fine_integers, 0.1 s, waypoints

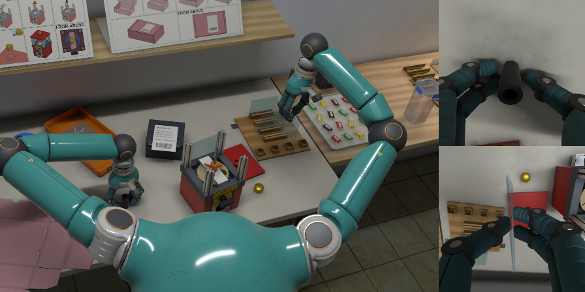R 535 -228 293, -3 6 -100, -52 85 7, 0, tips 0 -8 145, 12 7 146, -12 7 146. L 403 239 21, 0 0 -100, -51 86 -1, 25, tips 0 22 145, 12 -23 146, -12 -18 146. Base. Camera -631 142 1318, 70 -11 -70, -3 -99 12
53469,-22804,29294,8397,-30079,-1029,0,0,-772,14516,1152,721,14624,-1151,668,14616,40280,23897,2085,-8328,30254,-67,2544,0,2246,14510,1151,-2265,14634,-1152,-1751,14584,0,0,0

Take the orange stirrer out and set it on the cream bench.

53442,-22760,29254,8310,-30082,-988,0,0,713,13704,1151,-409,14086,-1152,-598,14045,40280,23897,4085,-8323,30252,-65,3151,0,2489,14498,1152,-2384,14637,-1151,-2440,14587,-9,-10,-1
